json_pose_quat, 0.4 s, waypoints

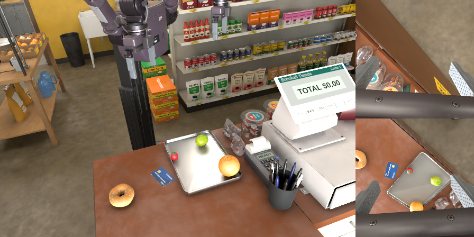R 388 -507 367, 0 0 -100, 0 100 0, 110. L 508 -61 371, 0 0 -100, 0 100 0, 110. Camera 900 -1173 698, -42 72 -55, 88 46 -8
{"right": {"position": [0.388, -0.507, 0.367], "rotation": [0.000, 0.000, -1.000, 0.000], "gripper": 0.110}, "left": {"position": [0.508, -0.061, 0.371], "rotation": [0.001, 0.000, -1.000, 0.000], "gripper": 0.110}}

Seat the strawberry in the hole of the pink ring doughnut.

{"right": {"position": [0.391, -0.508, 0.357], "rotation": [0.001, 0.000, -1.000, -0.001], "gripper": 0.070}}
